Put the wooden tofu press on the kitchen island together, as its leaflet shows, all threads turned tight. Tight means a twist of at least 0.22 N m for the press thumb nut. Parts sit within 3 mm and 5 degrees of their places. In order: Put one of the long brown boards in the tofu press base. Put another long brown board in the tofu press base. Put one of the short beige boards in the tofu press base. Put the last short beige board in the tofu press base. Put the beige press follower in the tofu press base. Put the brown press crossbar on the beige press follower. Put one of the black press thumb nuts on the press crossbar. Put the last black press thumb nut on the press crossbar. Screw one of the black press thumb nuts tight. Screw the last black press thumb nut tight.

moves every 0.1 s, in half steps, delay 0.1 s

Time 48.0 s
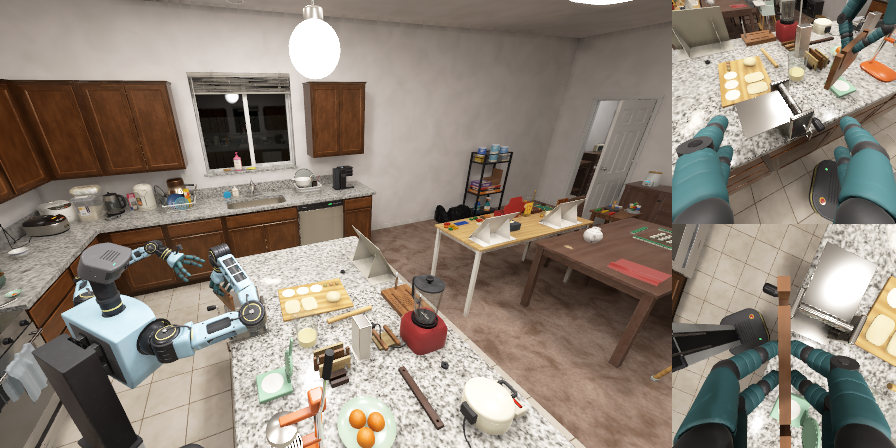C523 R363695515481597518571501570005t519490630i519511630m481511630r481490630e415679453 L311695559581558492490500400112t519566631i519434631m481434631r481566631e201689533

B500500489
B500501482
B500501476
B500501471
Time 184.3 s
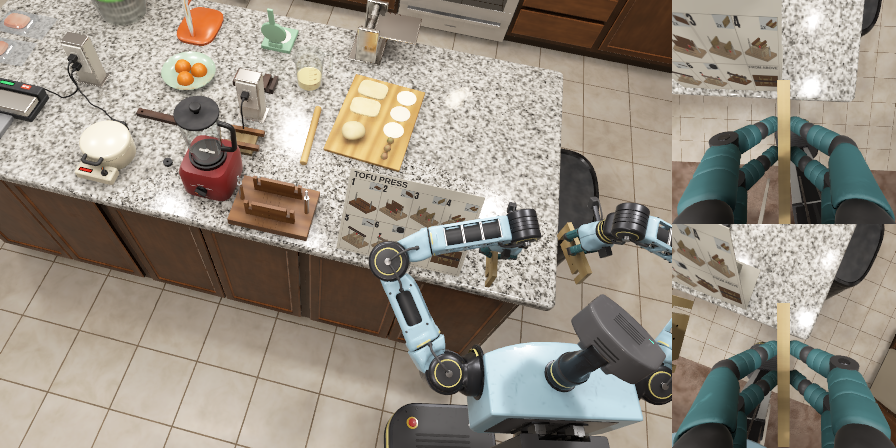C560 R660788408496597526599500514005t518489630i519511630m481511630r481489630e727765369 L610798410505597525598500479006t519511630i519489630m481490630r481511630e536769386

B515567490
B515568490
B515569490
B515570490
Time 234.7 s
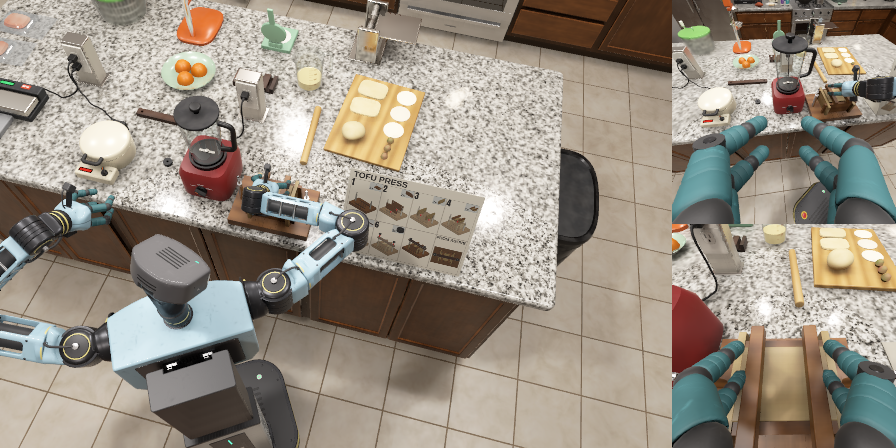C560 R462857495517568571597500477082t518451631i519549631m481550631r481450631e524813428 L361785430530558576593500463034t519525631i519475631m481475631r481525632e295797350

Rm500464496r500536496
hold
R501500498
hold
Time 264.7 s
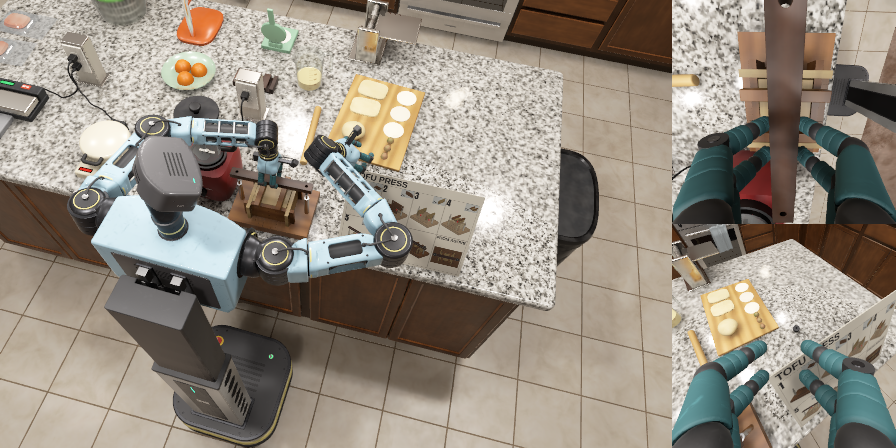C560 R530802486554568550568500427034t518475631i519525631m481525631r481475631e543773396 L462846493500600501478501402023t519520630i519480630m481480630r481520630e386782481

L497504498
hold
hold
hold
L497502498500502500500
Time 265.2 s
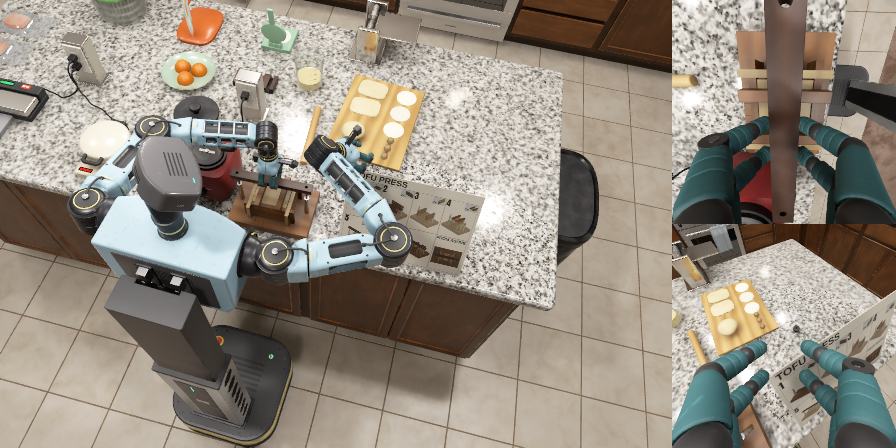C560 R530802486554568550568500427034t518475631i519525631m481525631r481475631e543773396 L462847493500600501478501402023t519520630i519480630m481480630r481520630e386782481

L497504498
L498506496
L497506498
L497508498
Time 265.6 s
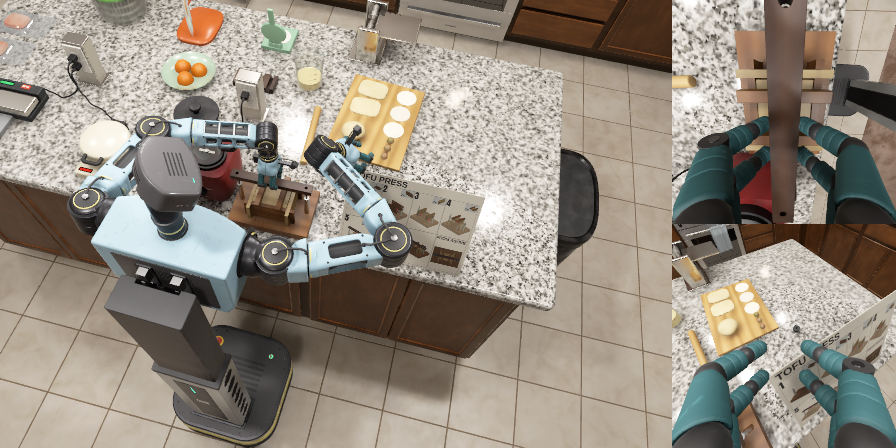C560 R530802486554568550568500427034t518475631i519525631m481525631r481475631e543773396 L462848493500600501477501403023t519520630i519480630m481480630r481520630e386783481

L497508498
L497506498
hold
hold
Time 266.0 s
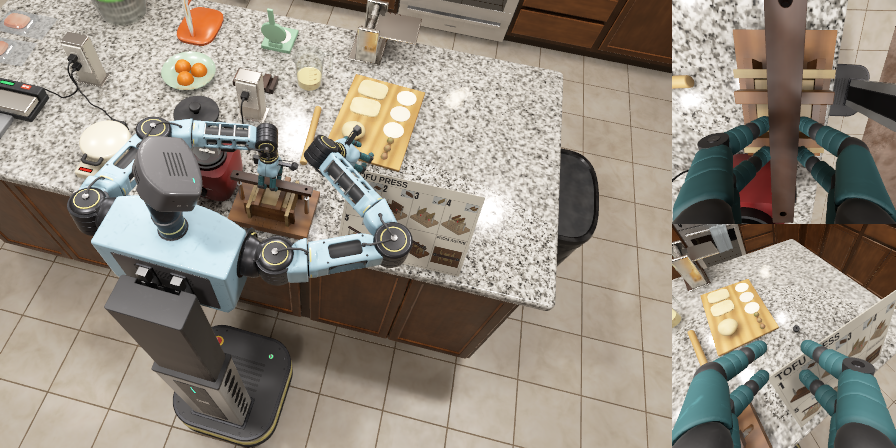C560 R530802486554568550568500427034t518475631i519525631m481525631r481475631e543773396 L462849493500600501477501403023t519520630i519480630m481480630r481520630e386783481

hold
L497510498
L497524498
L497534498
L498536499
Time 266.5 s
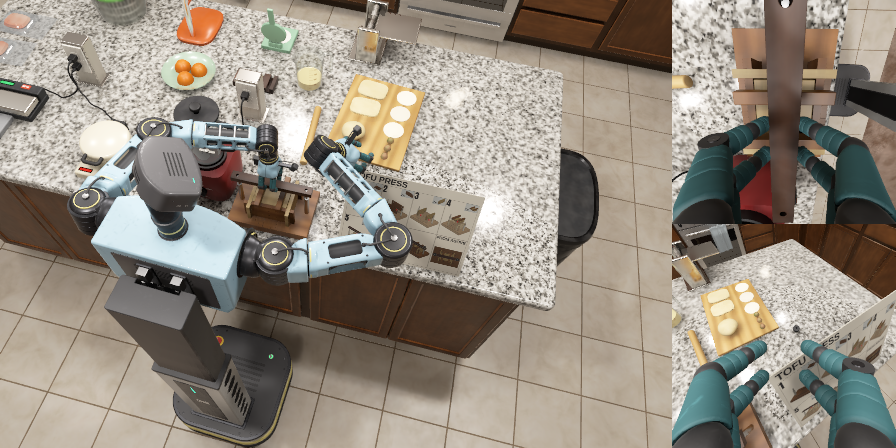C560 R530802486554568550568500427034t518475631i519525631m481525631r481475631e543773396 L462852493500600501477501403023t519520630i519480630m481480630r481520630e387785480

L498532496
L497528498
hold
L497508498
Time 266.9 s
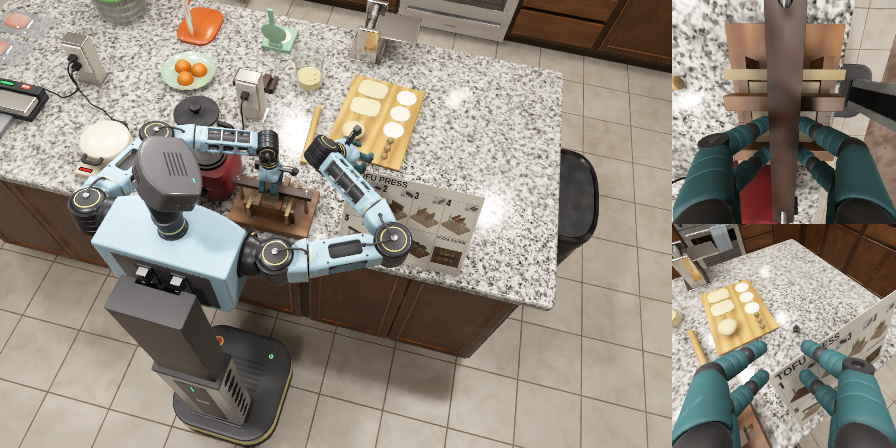C560 R530802486554568550568500427034t518475631i519525631m481525631r481475631e543773396 L462857493500600501477501403023t519520630i519480630m481480630r481520630e387787480

L497500498
Lt500483494i500529486m500529486r500470485
Lt500494499i500510497m500511497r500489497
Lt500501500i500499500m500499500r500501500
Lt500503500i500497500m500497500r500503500
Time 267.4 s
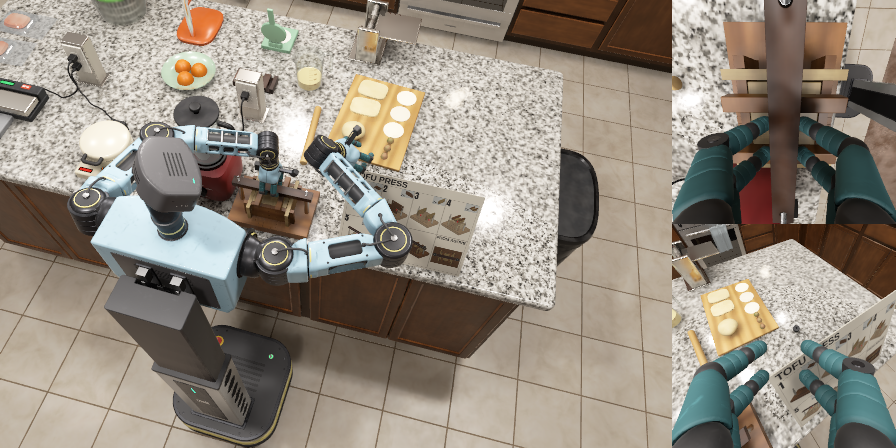C560 R530802486554568550568500427034t518475631i519525631m481525631r481475631e543773396 L462857493500600501477501403025t519521630i519480631m481480630r481520630e388787480

Lt500505500i500495500m500495500r500505500
Lt500510500i500490500m500490500r500510500
hold
Li500494500
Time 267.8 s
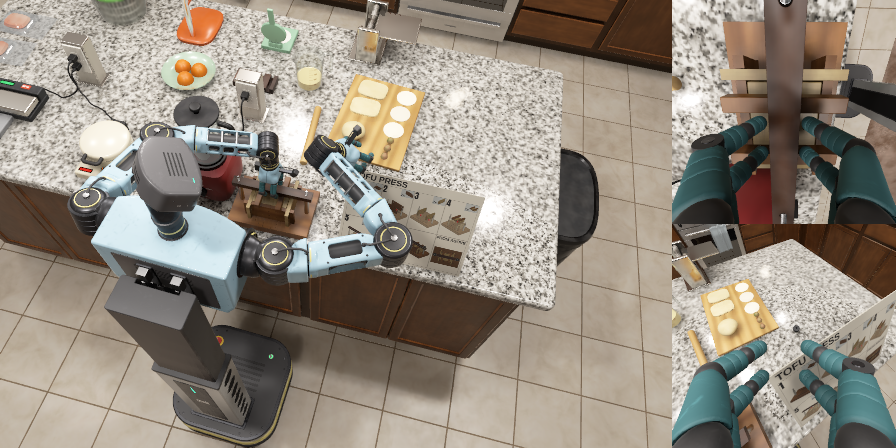C560 R530802486554568550568500427034t518475631i519525631m481525631r481475631e543773396 L462858493500600501477501403042t519530631i519471631m481471631r481529631e387787480

Lm500498500
hold
Lt500500501m500500501
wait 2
L497480498
L497458498
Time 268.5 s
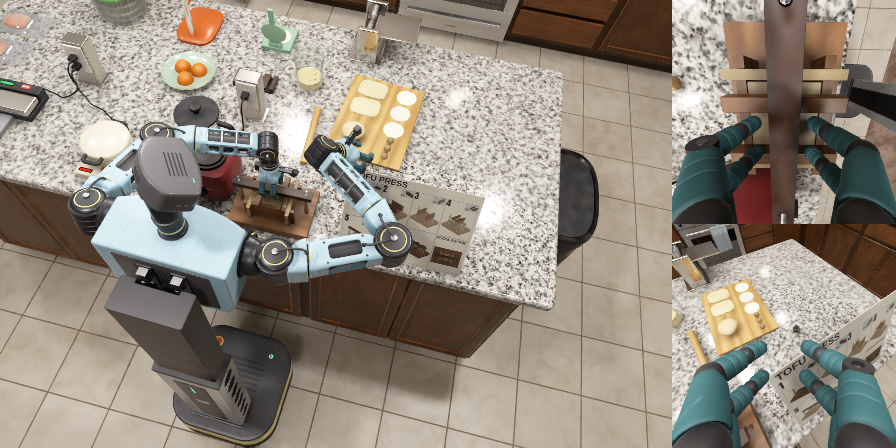C560 R530802486554568550568500427034t518475631i519525631m481525631r481475631e543773396 L462858493500600501477501403047t519532631i519469631m481469631r481532631e387787480

L490434496502498501500
L479422496500494500500
L448428489500486500500
L414440483498476499500
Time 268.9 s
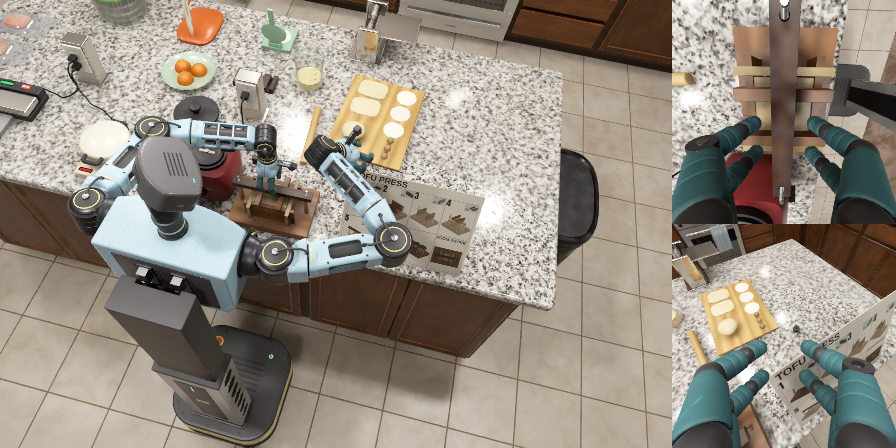C560 R530802486554568550568501427034t518475631i519525631m481525631r481475631e543773396 L460847492500600501479501402047t519532631i519469631m481469631r481532631e385783481

L382460478498466499500
L364474476497462501500
L356482473497458501500
L354486472496458500500t500495500i500504501m500505500r500495501
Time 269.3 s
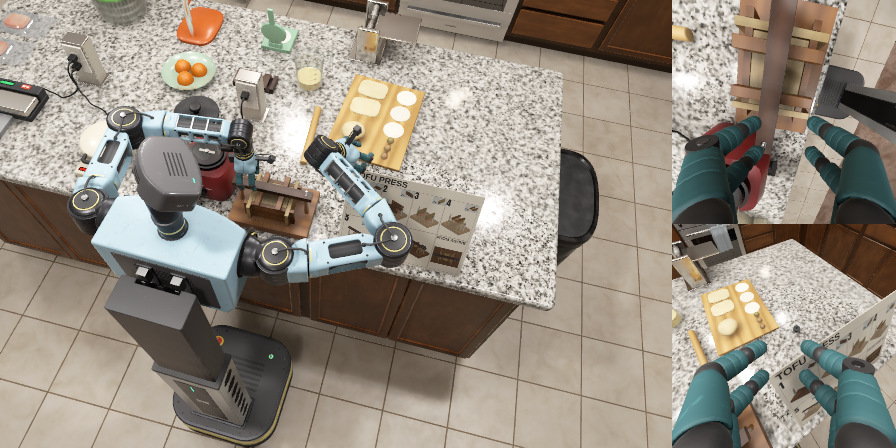C560 R530802486553568550568501427034t518475631i519525631m481525631r481475631e543773396 L442841489501600501497501400047t519532631i519469631m481469631r481532631e368779485

L354486469496458500500
L354486469496458500500t500494499i500505500m500506499
L353488471497456501500t500497499i500504499r500497499e362488456
L353490474496456502500t500491498i500513497m500513497r500488497
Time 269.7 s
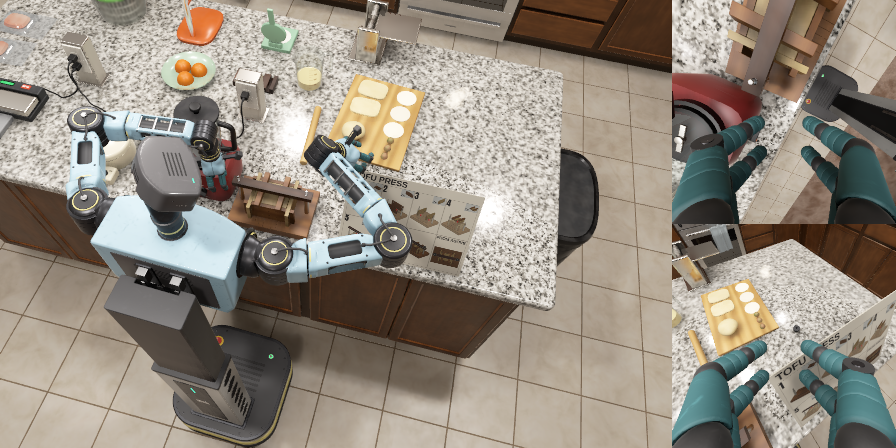C560 R530802486553568550568501427034t518475631i519525631m481525631r481475631e543773396 L419838485503600501521500402037t519526631i519473631m481474631r481527631e344778483

L352494480496454502500t500497500i500505499m500504499r500495499
L353498485494454501500t500493499i500511498m500510498r500489498
L356504496496452500500t500504501i500495501m500495501r500504501
L358512508497450501500
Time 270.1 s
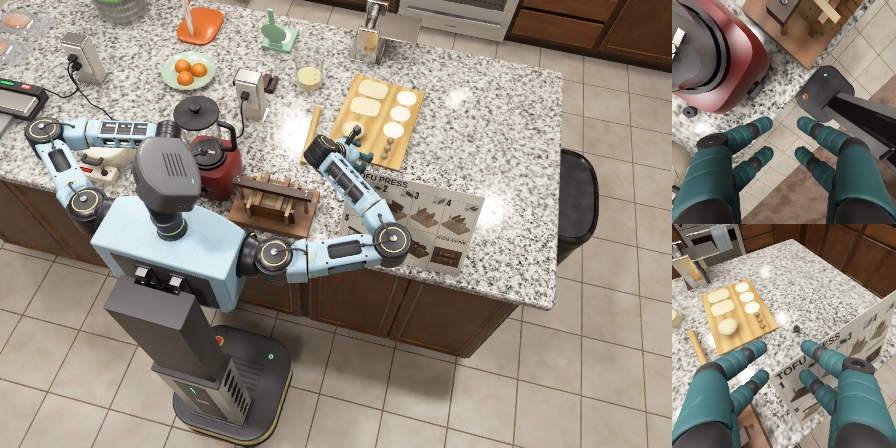C560 R530802486553568550568501427034t518475631i519525631m481525631r481475631e543774396 L395837483503600500545499411022t519520630i519482629m481482629r481519630e320777472

L366522525497448501500m500493502
L377534541498448503500
L394548563498450503500
L411560581498452503500
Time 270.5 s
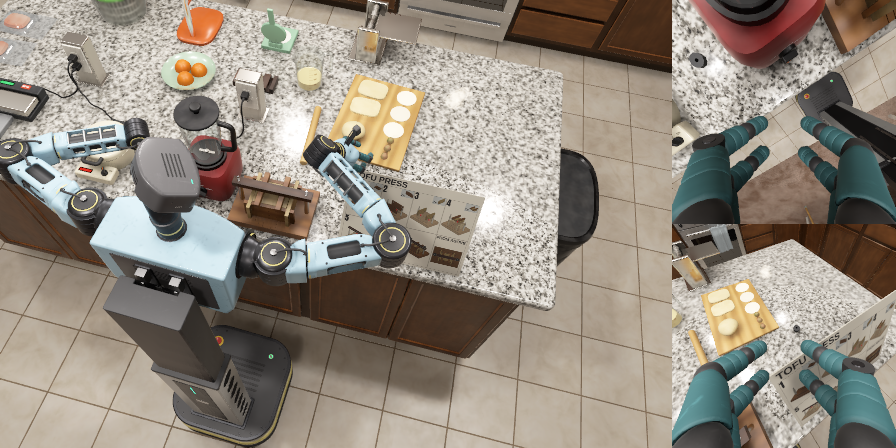C560 R530802486554568550568500427034t518475631i519525631m481525631r481475631e543774396 L374841487504600500569497427033t519525631i519475631m481476631r481524631e304778455

L434568598498458503500
L454574610501462503500e527512540
L471578617502466504500e543514560
L483580617502468504500e557518571
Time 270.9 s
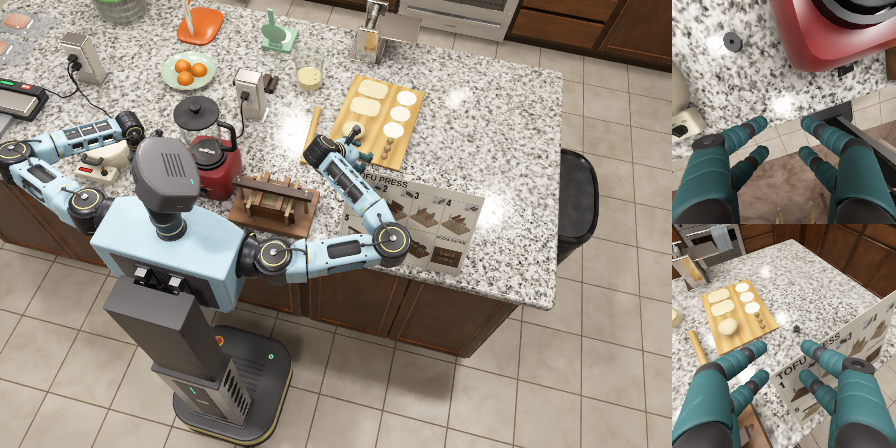C560 R530802487554568550568500427034t518475631i519525631m481525631r481475631e543773396 L363852504503600498584497446034t519525631i519475631m481475631r481524631e304779454

L490578617502472504500
L493576612502474504500
L496570604503476502500
L496562592505478503500
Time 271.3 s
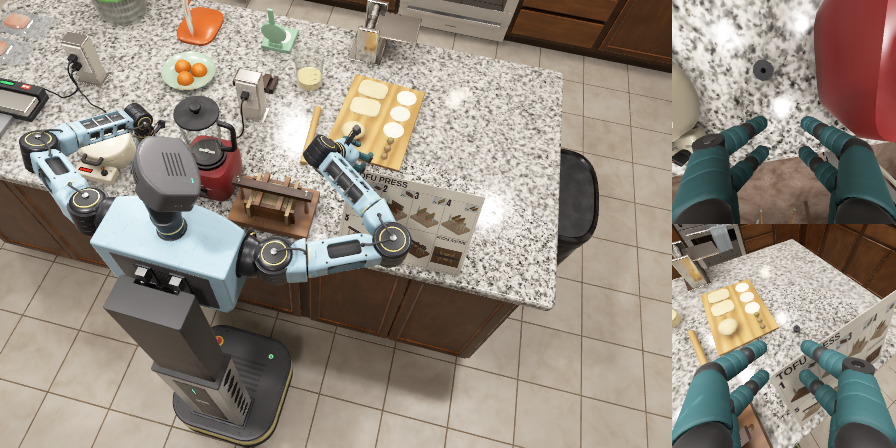C560 R530802487554568550568500427034t518475631i519525631m481525631r481475631e543773396 L362865523501600498592498460034t519525631i519475631m481475631r481524631e314783466

L496552578505482503500
L497542564503484502500
L499532547503488502500
L499522535
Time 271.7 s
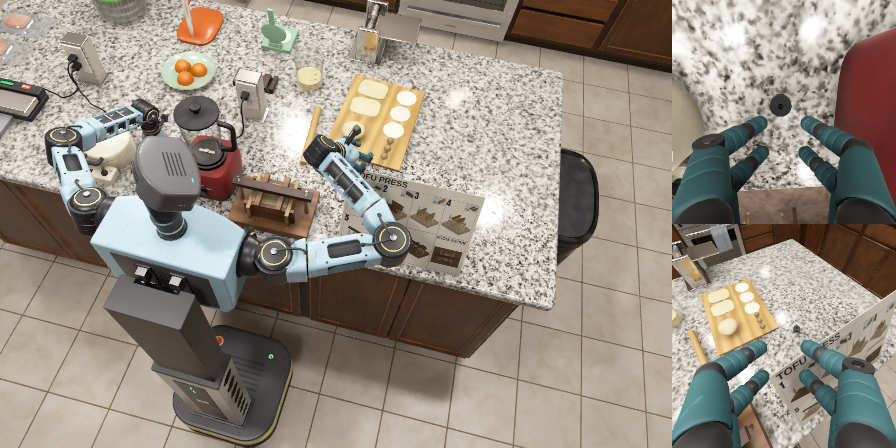C560 R530802486554568550568500427034t518475631i519525631m481525631r481475631e543773396 L361874536500600498595499470034t519525631i519475631m481475631r481524631e326788474

L500514519504496500500
L499506509503498499500
hold
hold
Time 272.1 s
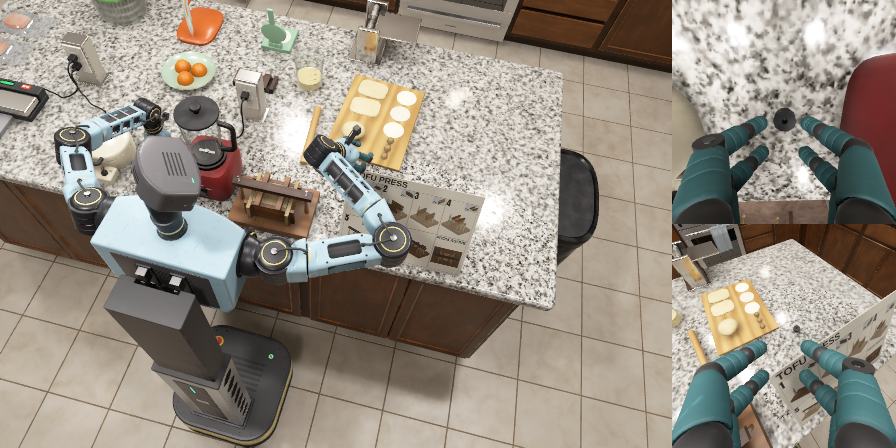C560 R530802486554568550568500427034t518475631i519525631m481525631r481475631e543773396 L361876540500600499596499473034t519525631i519475631m481475631r481524631e330791476

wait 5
L501500498
hold
hold
hold
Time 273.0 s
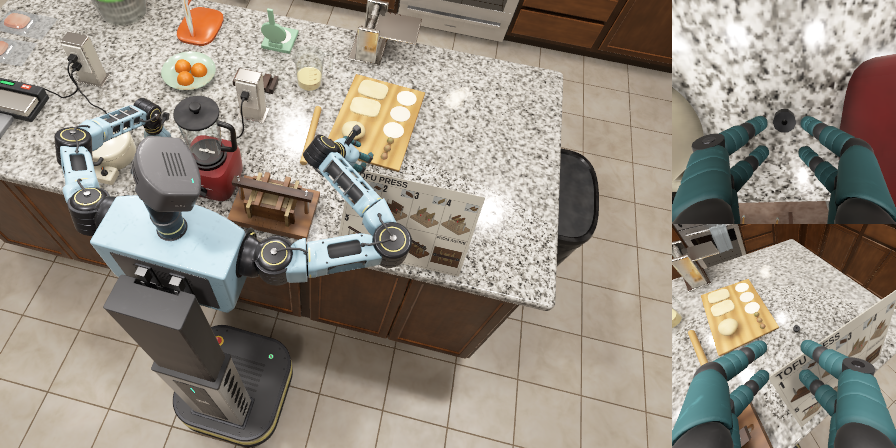C560 R530802486554568550568500427034t518475631i519525631m481525631r481475631e543773396 L361876540500600500596499472034t519525631i519475631m481475631r481524631e330791476

L500512496
L502528497502502501500
L502544497
L503550499
L501548498
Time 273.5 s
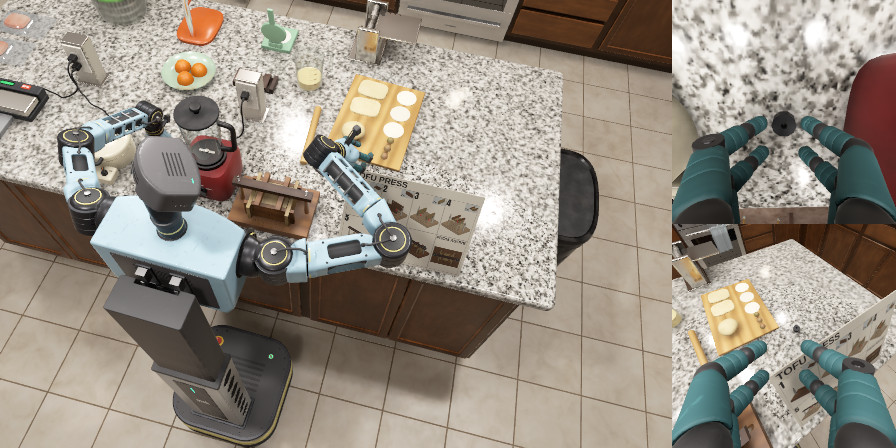C560 R530802486554568550568500427034t518475631i519525631m481525631r481475631e543773396 L362880540500600500596500472034t519525631i519475631m481475631r481524631e332793477

L501540498
L499524497
hold
L499502497
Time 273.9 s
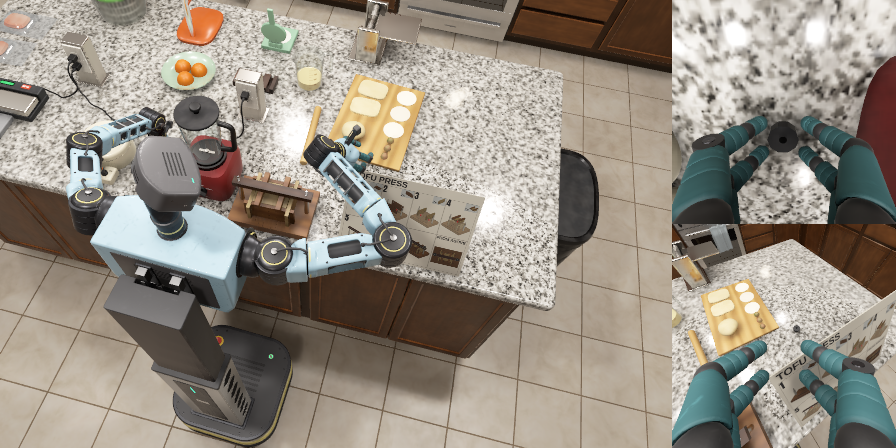C560 R530802486554568550568500427034t518475631i519525631m481525631r481475631e543773396 L362888540500600500596500472034t519525631i519475631m481475631r481524631e336797477

Lt500494500i500505500m500506500r500495500
Lt500488500i500511500m500512500r500489500
Li500511500
Lt500498499i500504499m500505498r500496499
